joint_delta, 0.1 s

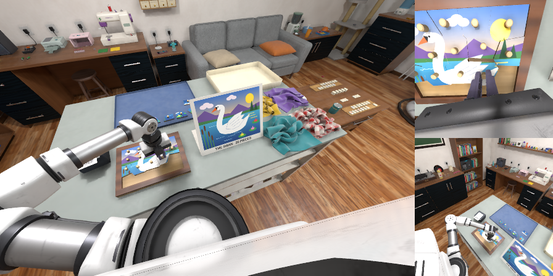R joints -81 99 102 127 89 75 -64, 601 124 46, 0 0 -100, 33 -94 0, 10. Torso joints 629. Base. Camera 243 -16 612, 59 -13 -80, -21 -98 0

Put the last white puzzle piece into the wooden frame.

R501498504499504498499490 B500500500
